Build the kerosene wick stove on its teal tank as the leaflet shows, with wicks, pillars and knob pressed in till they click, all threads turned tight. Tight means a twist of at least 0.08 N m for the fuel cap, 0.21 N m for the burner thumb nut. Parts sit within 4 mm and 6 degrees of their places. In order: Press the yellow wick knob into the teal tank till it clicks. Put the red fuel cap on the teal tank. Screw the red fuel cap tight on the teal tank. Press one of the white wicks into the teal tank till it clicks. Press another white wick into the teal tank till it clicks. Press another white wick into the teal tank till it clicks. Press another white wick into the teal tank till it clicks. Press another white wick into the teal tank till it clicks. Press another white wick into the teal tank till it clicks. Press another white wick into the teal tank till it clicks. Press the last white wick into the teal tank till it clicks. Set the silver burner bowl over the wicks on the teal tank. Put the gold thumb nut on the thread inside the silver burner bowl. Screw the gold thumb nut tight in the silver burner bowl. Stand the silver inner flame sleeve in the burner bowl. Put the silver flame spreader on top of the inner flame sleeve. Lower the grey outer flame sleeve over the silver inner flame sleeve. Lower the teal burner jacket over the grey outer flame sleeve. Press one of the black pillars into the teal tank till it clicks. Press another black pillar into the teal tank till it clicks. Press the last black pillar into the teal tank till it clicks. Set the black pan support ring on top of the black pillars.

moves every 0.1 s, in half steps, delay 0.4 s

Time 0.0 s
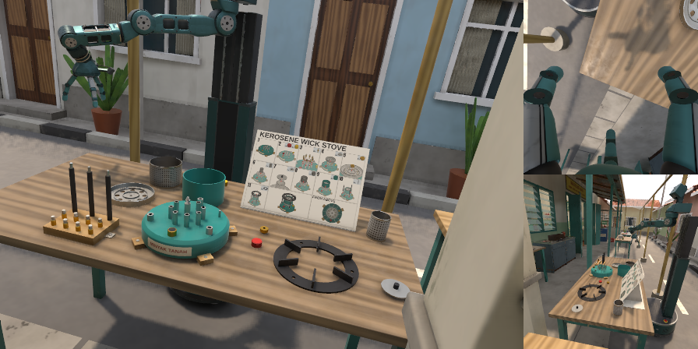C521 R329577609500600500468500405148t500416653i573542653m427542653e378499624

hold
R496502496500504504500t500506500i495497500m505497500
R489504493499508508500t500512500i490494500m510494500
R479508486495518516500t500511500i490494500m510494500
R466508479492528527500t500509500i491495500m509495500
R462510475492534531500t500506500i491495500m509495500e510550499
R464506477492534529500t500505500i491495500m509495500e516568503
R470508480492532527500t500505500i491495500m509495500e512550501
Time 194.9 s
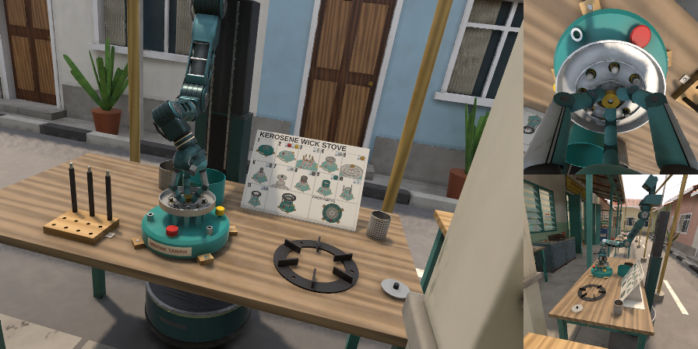C521 R455613487500600501406500534021t500481651i516509651m483510651e445554558

R502488502498508500500t500499500i501501500m499501500
R502484500500446502500t500499499i501501499m498501499
R500486500500404500500t500498499i501501499m498501500
R498492500500386500500t500496500i504502500m496502500
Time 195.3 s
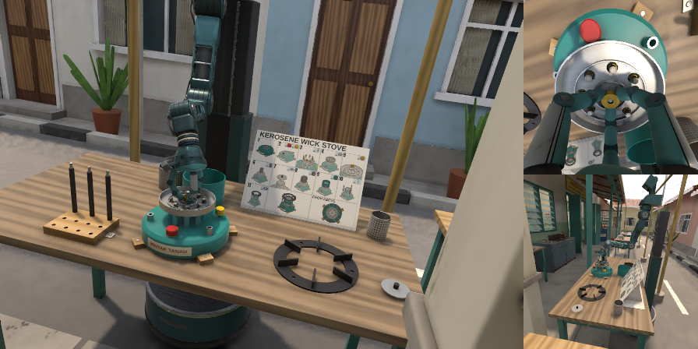C521 R454613487500600501459499591021t500481652i516509651m483510652e448558568

R498500498498380500500t500495501m496502501
R500508498500380500500t500502501i499499501m502499501
R500514498500378500500i498499501
R500512498500382498500t500504500i497498501m504498500
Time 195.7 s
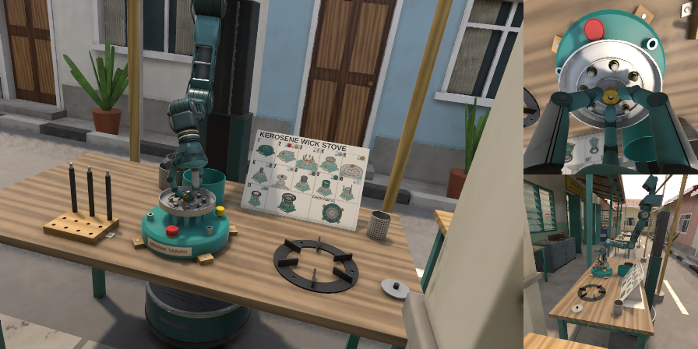C521 R455610487500600501440499580026t500479651i518511651m481511651e447557566

R500506498502396498500t500505500i496498500m504498500
R500500500502428500500t500502499i498499499m503498499
R500500500500494500500t500509496i488493494m512493494
R500500500500556500500t500515492i482490489m520489488
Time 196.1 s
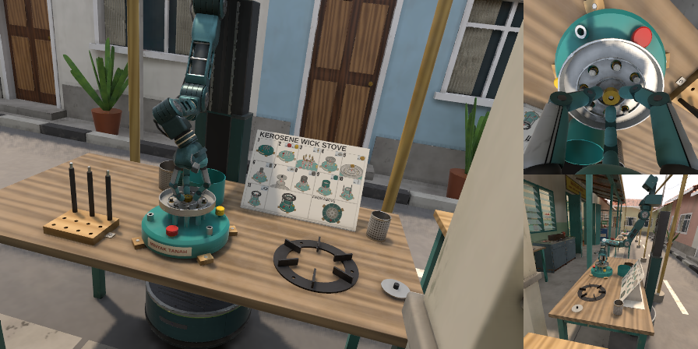C521 R455612487499600500400499508028t500478652i520511652m481511653e444552554

R498500500500598500500t500514493i483490490
R498498500500614500500
R498498502498622500500t500515492i481489489m521488487
R500498502498622500500t500518491i479488487m524486485
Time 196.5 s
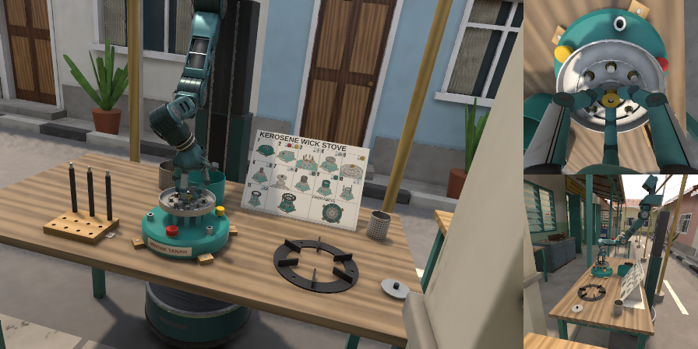C521 R455613487500600500408500462023t500480652i517510652m483510652e444547546

R500498502498622500500t500519490i477487485m525485483
R500498502500618500500t500512494i485491491m517490490
R500498502498606500500t500503499i496498499m504498499
R500494502498572500500t500499500i501500500m499500500
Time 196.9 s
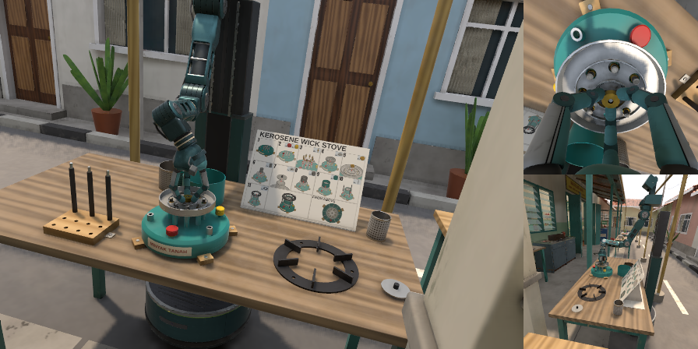C521 R455613487500600501406499534021t500481651i516509651m484509652e445554558

R500488502498508500500t500499500i501501500m499501500
R500484500500446502500t500499499i501501499m498501499
R500486500500404502500t500498499i501501499
R500492500500386500500t500496500i504502500m495503500
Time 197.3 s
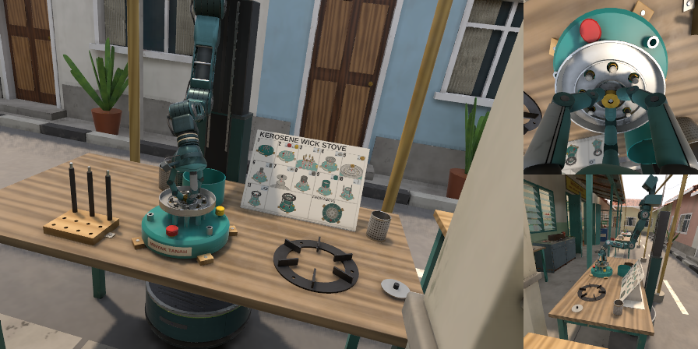C521 R455613487501600501460499592021t500481651i516509651m483510652e448558568

R498502498500380498500t500495501i504503501
R498508498500378498500t500502501i499499501m502499501
R500512498500380500500t500503501i498499501m503498501
R500512498500384500500t500504500i497498500
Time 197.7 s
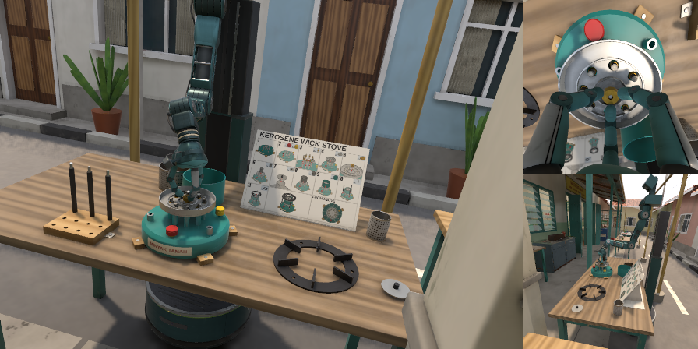C521 R455610487500600501440499580026t500478651i518511651m481511652e447557566

R502508498500396500500t500505500i496498500m504497500
R502502500500428498500t500501500i499499500m503499499
R500498500500494500500t500509496i489494495m512493494
R498498500500556500500t500514492i482490489m520489488
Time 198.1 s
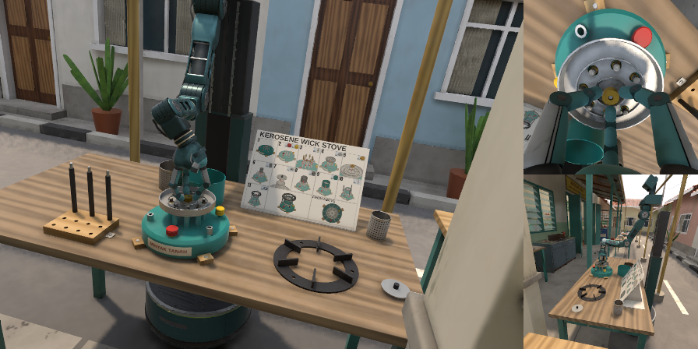C521 R454612487499600500400499508029t500477652i520511652m480511653e444552554

R498500500500596500500t500514493i483490490
R498498500500614500500
R498498500500622500500t500515493i481489489m521488488
R498498502498624500500t500517491i479488486m523487485
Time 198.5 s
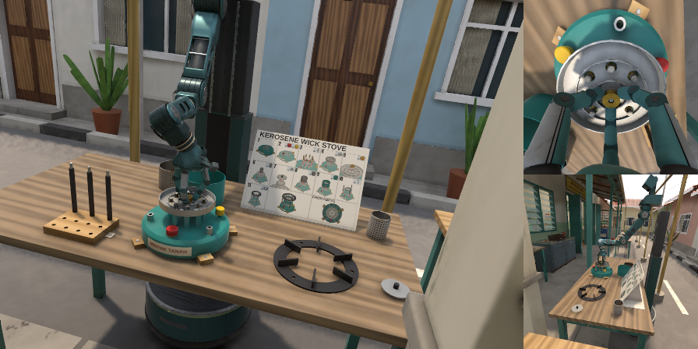C521 R455613487500600500407500462023t500480652i517510652m483510652e444547546

R498498502498624500500t500519490i477487485m525486484
R500496502498620500500t500512494i485491491m517490490
R500496502498606500500t500503499i496498499m504498499
R500494502498574500500t500499500i501500500m499500500
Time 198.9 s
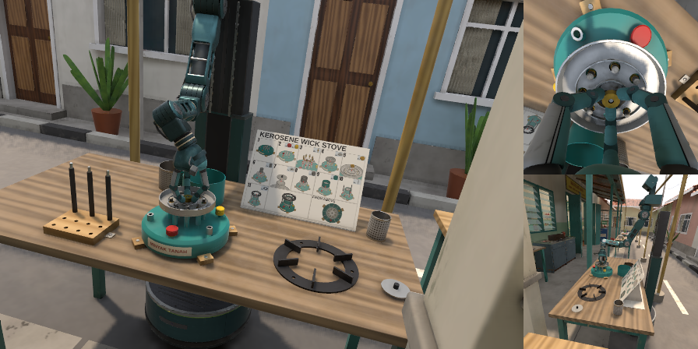C521 R455613487500600501406499534021t500481651i516509651m484509652e445554558

R500488502498508500500t500499500i501501500m499501500
R500484502498446500500t500499499i501501499m498501499
R500486500500404500500t500499499i502501499
R498492498500386500500t500495500i504502500m495503500
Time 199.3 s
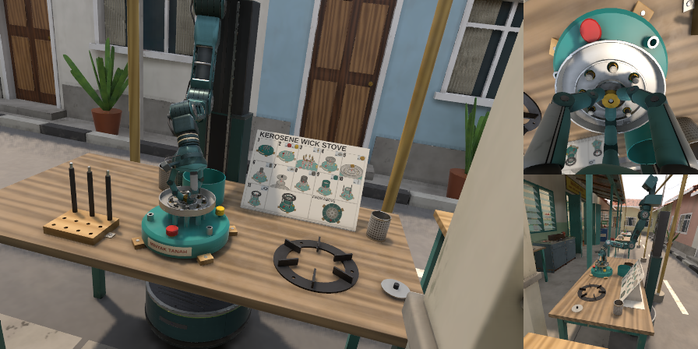C521 R455613487500600501452499588021t500481651i516509651m484509652e448558568

R498500496500380500500t500495501i504502501
R500508498500378500500t500502501i499499501m502499501
R500512498500378500500t500503501i498499501m503498501
R500512498500382498500t500504500i497498500
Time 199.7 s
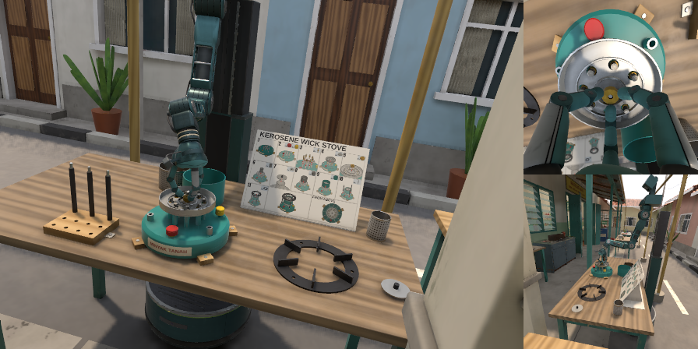C521 R455610487500600501440499580026t500479651i518511651m482511652e447558567

R500506500500398498500t500505500i497498500m504498500
R502502500500428500500i496498500
R500500500502494500500t500505498i494497498m507496497
R498500500500556500500t500512493i485491491m517490490
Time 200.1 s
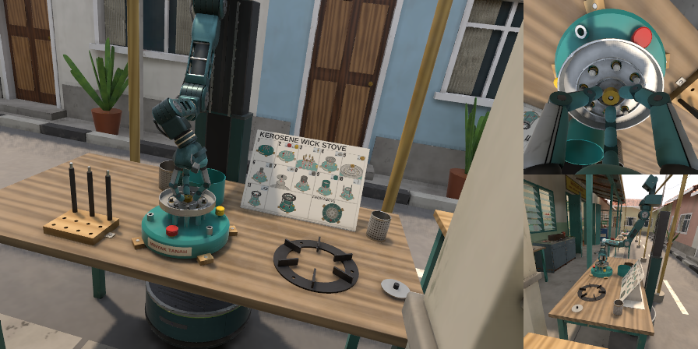C521 R455612487499600500400499507029t500477652i520511652m480511653e444552554

R498500500500598500500t500519489i476486484m526485482
R498498500500614500500t500520489
R498498500500622500500t500519490
R498498500498622500500m524486484
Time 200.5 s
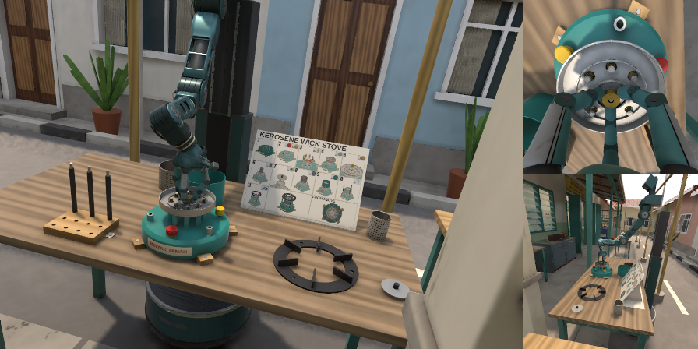C521 R455612487500600500408500462023t500480653i517510652m482510653e444547546

R498498502498622502500
R498498502498618500500t500512494i484491491m517490490
R500496502498606500500t500503499i496498498m504498498
R500496500498582500500t500499500i501500500m499500500
